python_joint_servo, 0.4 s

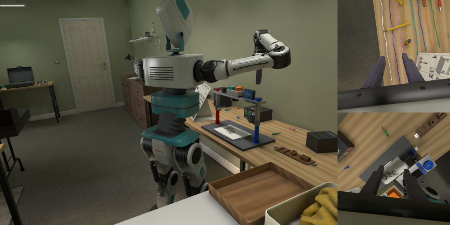R joints 126 75 -101 109 -72 109 -65, 372 -382 341, 0 1 -100, -98 -20 0, 54. L joints 91 56 -97 80 -111 76 -88, 596 450 172, 29 27 -92, 87 -47 14, 46. Torso joints 381. Base. Camera -952 -764 576, 74 61 -29, 62 -78 -7
right.servo_j([2.196, 1.305, -1.760, 1.901, -1.263, 1.901, -1.141])
right.gripper.move(0.054)
left.servo_j([1.588, 0.972, -1.693, 1.403, -1.931, 1.320, -1.539])
left.gripper.move(0.046)
torso.move(0.381)
base.move(0.000, 0.000, 0.000)

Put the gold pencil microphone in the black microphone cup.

right.servo_j([2.190, 1.343, -1.763, 1.887, -1.298, 1.916, -1.196])
left.servo_j([1.480, 0.763, -1.758, 1.062, -2.037, 1.078, -1.791])
